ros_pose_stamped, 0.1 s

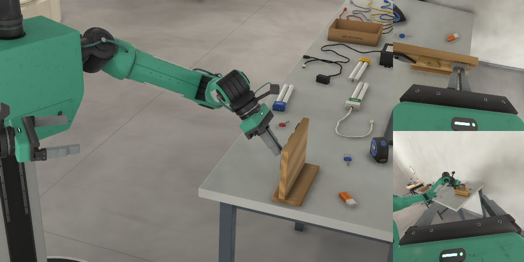R 459 -98 1153, 35 93 -7, 93 -35 -13, 110. L 644 427 989, 58 25 -77, 40 -91 1, 6. Base. Camera 1593 -781 1825, -64 62 -46, 69 72 1
right_pose: {position: {x: 0.4594, y: -0.0982, z: 1.1526}, orientation: {x: -0.628, y: -0.376, z: -0.532, w: 0.426}}
right_gripper: {position: 0.1100}
left_pose: {position: {x: 0.6443, y: 0.4271, z: 0.9893}, orientation: {x: -0.921, y: -0.195, z: -0.330, w: 0.066}}
left_gripper: {position: 0.0058}
base: {forward: 0.0000, left: 0.0000, turn_left: 0.000}

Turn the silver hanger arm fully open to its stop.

right_pose: {position: {x: 0.4594, y: -0.0980, z: 1.1526}, orientation: {x: -0.627, y: -0.376, z: -0.532, w: 0.426}}
left_pose: {position: {x: 0.6445, y: 0.4272, z: 0.9891}, orientation: {x: -0.921, y: -0.195, z: -0.330, w: 0.066}}
left_gripper: {position: 0.0059}
